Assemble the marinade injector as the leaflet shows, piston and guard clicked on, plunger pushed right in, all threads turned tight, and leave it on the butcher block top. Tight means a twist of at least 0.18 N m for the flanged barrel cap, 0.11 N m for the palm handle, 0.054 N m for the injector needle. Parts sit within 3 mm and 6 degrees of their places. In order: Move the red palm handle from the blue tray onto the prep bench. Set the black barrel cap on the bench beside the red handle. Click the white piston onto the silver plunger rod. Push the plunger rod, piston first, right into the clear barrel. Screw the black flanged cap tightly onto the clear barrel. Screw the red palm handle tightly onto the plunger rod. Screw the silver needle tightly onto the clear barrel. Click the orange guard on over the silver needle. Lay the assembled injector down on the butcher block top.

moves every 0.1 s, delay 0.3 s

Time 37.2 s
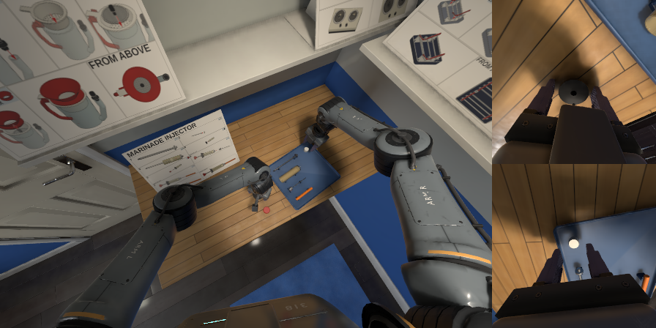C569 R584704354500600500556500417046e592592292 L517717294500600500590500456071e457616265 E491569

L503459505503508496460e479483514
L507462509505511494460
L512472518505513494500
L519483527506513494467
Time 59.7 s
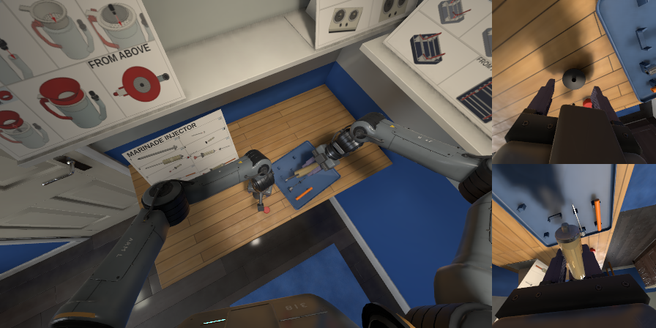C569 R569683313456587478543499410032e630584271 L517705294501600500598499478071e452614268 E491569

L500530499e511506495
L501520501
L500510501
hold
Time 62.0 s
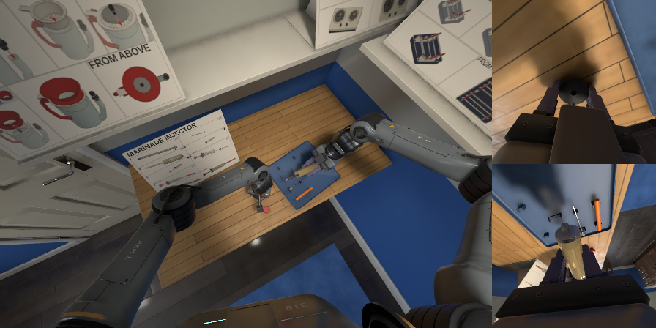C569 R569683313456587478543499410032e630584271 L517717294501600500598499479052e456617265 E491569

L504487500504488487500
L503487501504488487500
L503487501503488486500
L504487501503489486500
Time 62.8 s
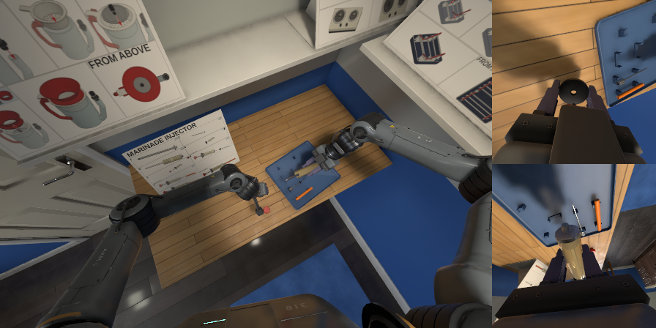C569 R569683313456587478543499410032e630584271 L520703294532593516594467509052e428622259 E491569

L504486499500490485500
L504486499500490485500
L503486499500491484500
L503485499499491484500
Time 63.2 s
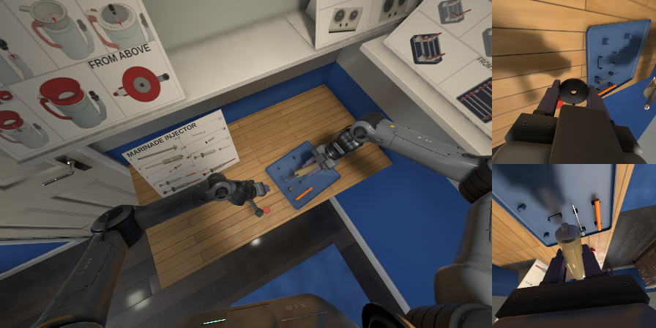C569 R569683313456587478543499410032e630584271 L521697294548584524581447524052e417625252 E491569

L504485498498491484500
L504485498498492484500
L503486498498493484500e489505483
L503485499498493483500e491504483
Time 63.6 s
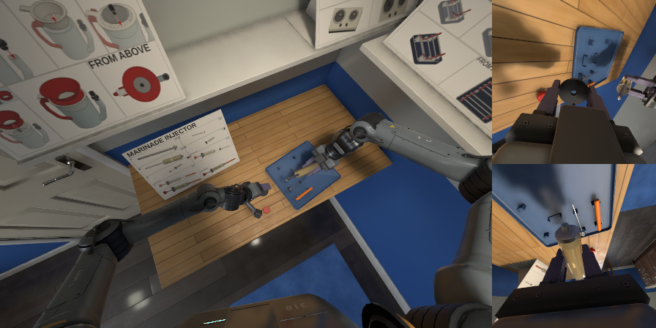C569 R569683313456587478543499410032e630584271 L523690294563572531563430535052e410628243 E491569

L503485499497493483500
L504485498496494483500
L503485498496494484500
L504485499497494484500
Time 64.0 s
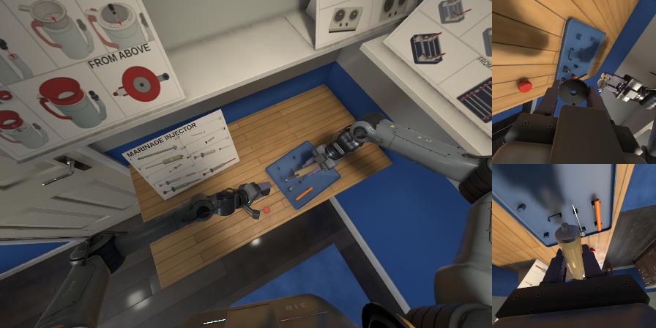C569 R569683313456587478543499410032e630584271 L524684293575556537539419544052e405631235 E491569

L506486500496495483500
L508488501496496483500
L509492503496497484500
L509497504497498486500
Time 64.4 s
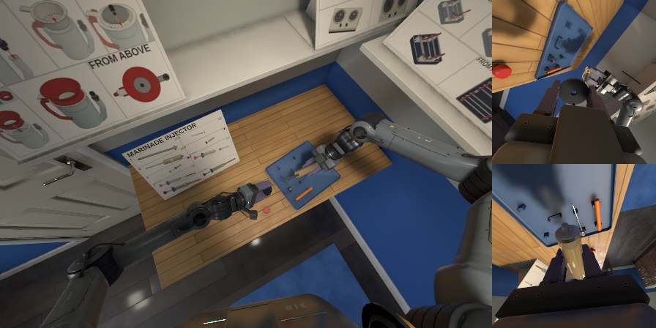C569 R569683313456587478543499410032e630584271 L526676292584536542510415552052e404635225 E491569

L506499503498499491500e508505499
L504499502498499495500e504502501
hold
L501500500500500499500
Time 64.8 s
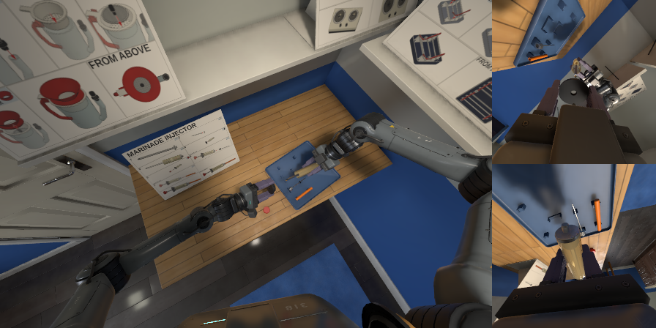C569 R570683313456587478543499410032e630584271 L530673294588519544489418557052e409638222 E491569

hold
hold
L512502505
L523504511
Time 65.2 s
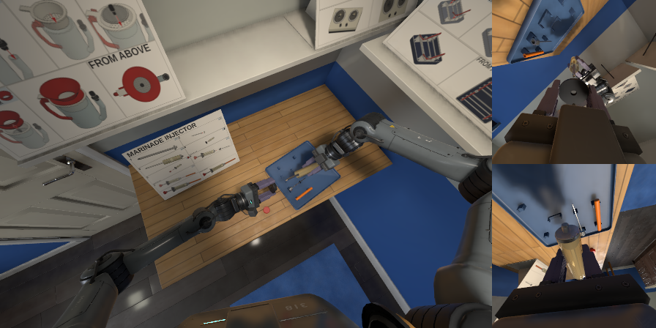C569 R569683313456587478543499410032e630584271 L531673294588517544486420558052e409638223 E491569

L528504514500501500500
L525504513
L520503510
L516503507
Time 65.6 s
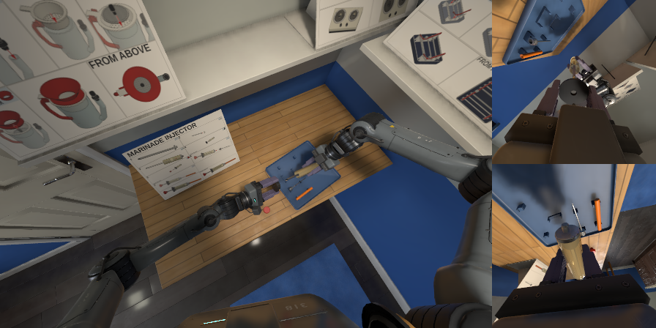C569 R569683313456587478543499410032e630584271 L536674296589516544486420558052e414640225 E491569

L511502506e510500508
L508501504
L506501503
L506502503
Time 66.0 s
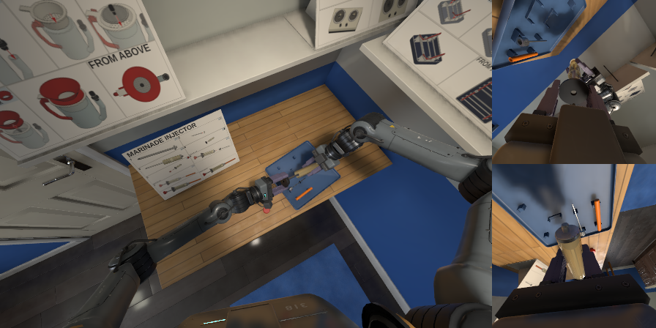C569 R569683313456587478543499410032e630584271 L545676301589516543487420558052e424642229 E491569

hold
L501500501
hold
hold
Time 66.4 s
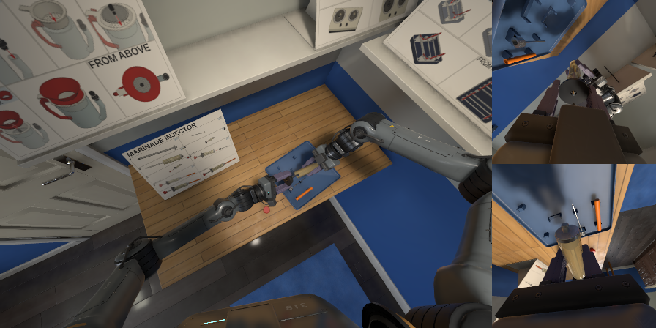C569 R569683313456587478543499410032e630584271 L549676303589516543487420558052e427641232 E491569

L509501504
L516503508
L517502508
L513502506
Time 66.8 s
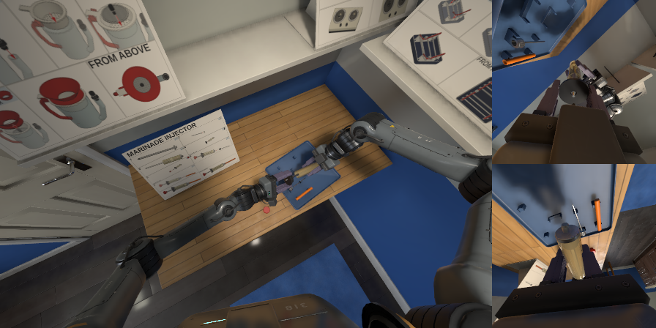C569 R569683313456587478543499410032e630584271 L549676303589516543487420558052e427641232 E491569

L509502505
L507501504
L506501503
L506501503
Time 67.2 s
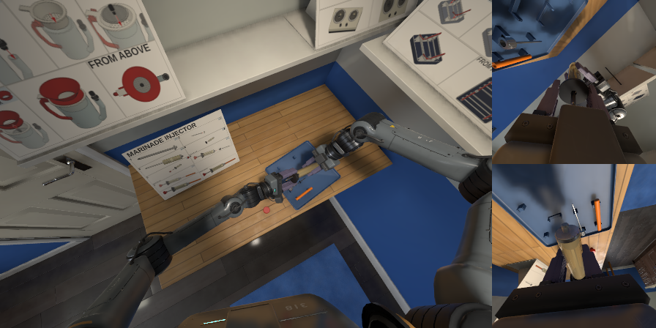C569 R569683313456587478543499410032e630584271 L556678306589516543487420558052e435642235 E491569

L505500502
L503500501
hold
hold
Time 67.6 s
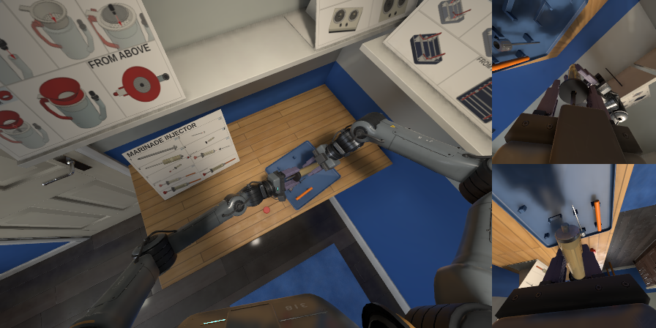C569 R570683313456587479543499410032e630584271 L558678307589516543487420558052e438642235 E491569

hold
L501500500503501502500
R498500499498500500500 L501500501520504510500e496493512
R499499499497499499500 L501500501539507519500
R498499500497499499500 L501499501547509523500
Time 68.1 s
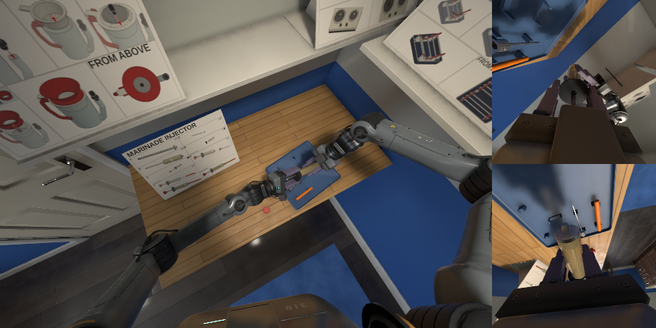C569 R570683313456587479543499410032e630584271 L558678307589516543487419557052e438642235 E491569

R499500499496499499500 L501500500548509524500e496485522
R499500499496499499500 L501500500549509524500
R498499500497500498500 L501500501549509524500
R499499499496500498500 L501500500549510524500e501484522
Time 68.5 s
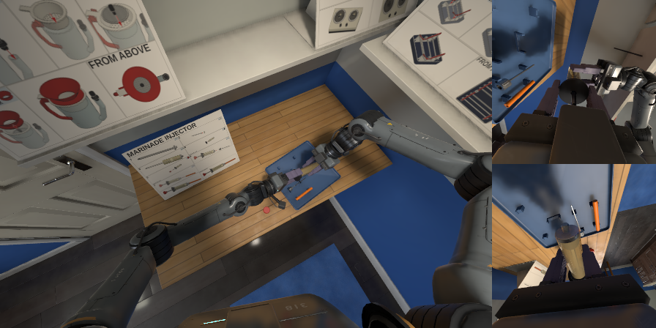C569 R570683313457587475544495410032e628584272 L558678307589516543516401504052e436638241 E491569

R499499499496500499500 L501500500549510524500
R499499500497500499500 L501500501549509524500e504483521
R499500499496499499500 L502500500548509524500
R499500499496499499500 L501500501548509524500e508483519
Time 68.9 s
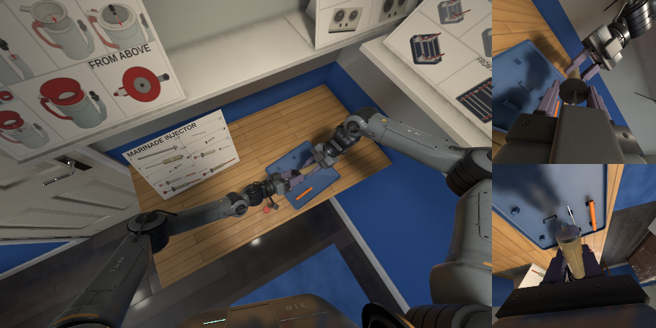C569 R570683313460587470544489411032e625584276 L558678307589516543543437435052e435632250 E491569

R499499500497500498500 L501500501549509524500
R500499499497500498500 L501500500549509524500e512483517
R499500499496500499500 L501500500549509524500
R499500500496500499500 L500500501549509524500e508490509
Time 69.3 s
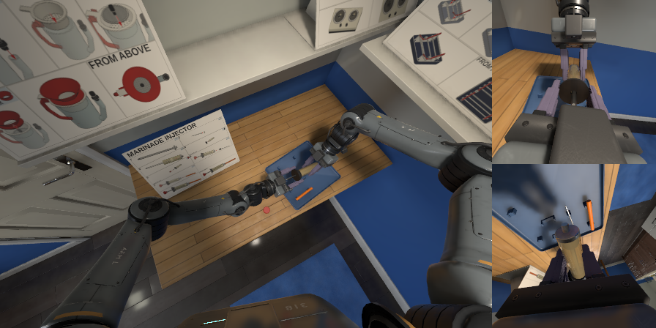C569 R570683313462586465545484412032e622584278 L558678308589517543541513410052e437624259 E491569

R499499500496500498500 L501500501549509523500e503498502
R499499499496500498500 L501499500549509523500e501500500
R499499499496500499500e491497507 L500499500548509523500e501500500
R499500500497500499500e490495508 L501500500548509523500e501500500
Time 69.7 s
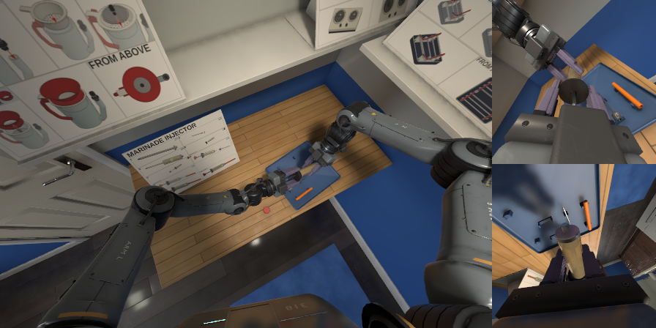C569 R570683313465585461545479413032e618585281 L558678308589517542511582443052e441618265 E491569

R500500500497499499500e490496508 L501500500549509523500e501501500
R500499499496499499500e489497508 L501500500549509523500e501501500
R499499499496500498500 L500500500548509523500e501500500
R499499500496500498500 L500500500548509523500e501500499
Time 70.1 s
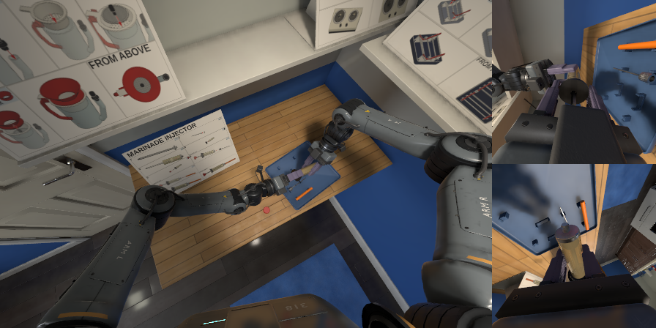C569 R570683312467584456545473415032e615584284 L558678308589517543475596514052e441617265 E491569

R500500500497499499500e488497507 L500500500548509523500e501501499
R500500500497499499500e489496507 L501500500548509523500e501501500
R500499500496500498500e488497507 L501500500549510523500e501500500
R500499500496500498500 L500500500549510523500e500500500
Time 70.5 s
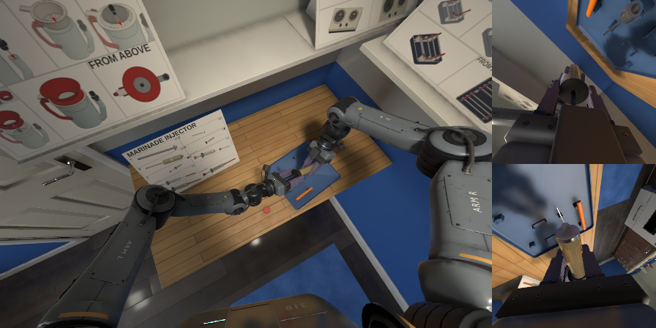C569 R570683312470582451546467417032e610583287 L558678308589517543454547576052e441617266 E491569

R500500500497499499500e489498506 L500500500545509522500e501499500
Re493497504 L501500499527505514500
L500499500509502504500
hold
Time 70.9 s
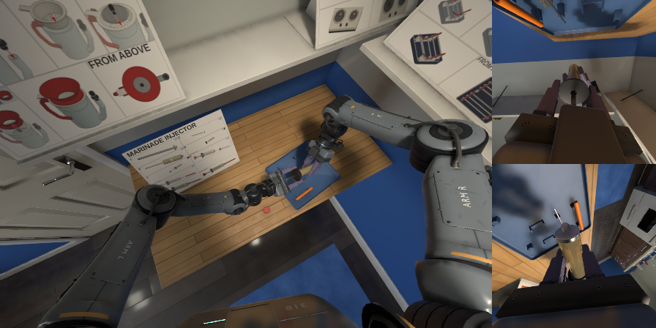C569 R570683312472580447545462419032e604581291 L558678308589517543466459585052e442617266 E491569

hold
L501500500500500500513
hold
hold
hold
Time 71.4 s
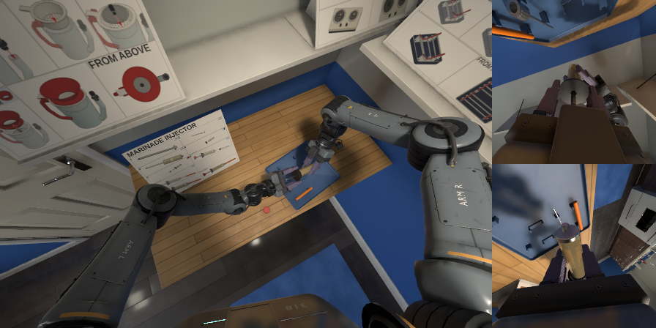C569 R570683312472580446545462420032e603581291 L558678308589516543469452582052e442617266 E491569

R500499500 L499500500497499499500
R500499500502501501500 L500500500480496490500
R500499501504501502500 L500501500461493481500
R500500500504501502500 L500501500453492477500
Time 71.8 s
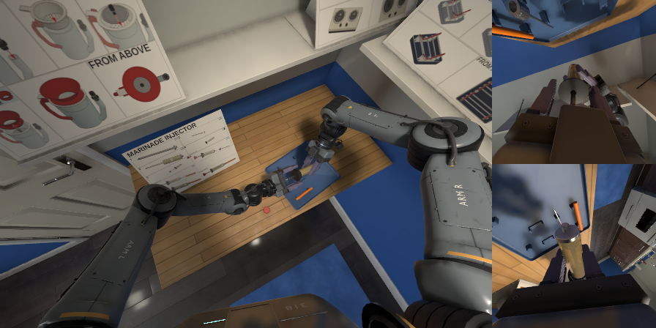C569 R570683312473580446546462420032e603581291 L558678308589516543469452582065e442617266 E491569

R499500501505501503500 L499500500452491477500
R500499500505501503500 L499500500452491477500
R500499500505501503500 L501499500452491477500
R500499501505501503500 L500500500452491477500
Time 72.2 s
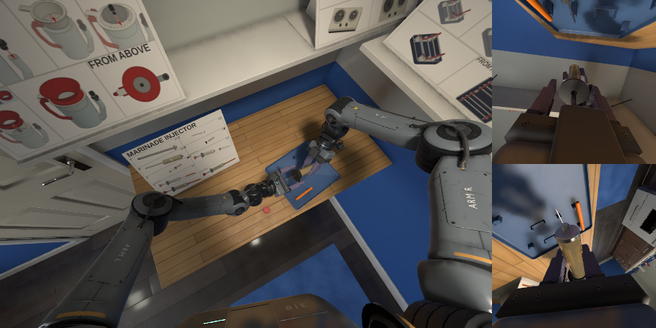C569 R570683312471582450545466418032e608580289 L559678308589517543456504590065e438622261 E491569

R500499501504501503500 L500500500452491476500
R500500501504501503500 L499500500452491477500e499514483
R500500501505501502500 L500500500452491477500
R500500501505501502500 L500499501453491477500
